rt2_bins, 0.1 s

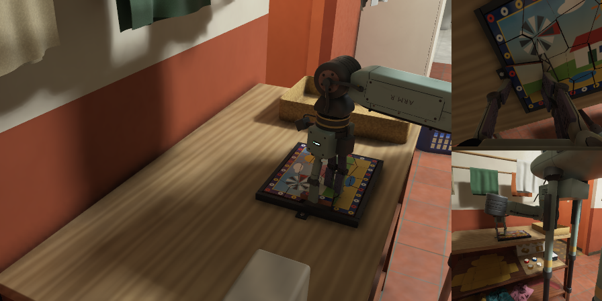R 568 202 51, 0 0 -100, -64 -77 0, 55. Base. Camera 647 1018 560, 14 -87 -47, -99 -16 0

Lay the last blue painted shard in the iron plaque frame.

0 128 128 126 128 128 128 159 128 128 128
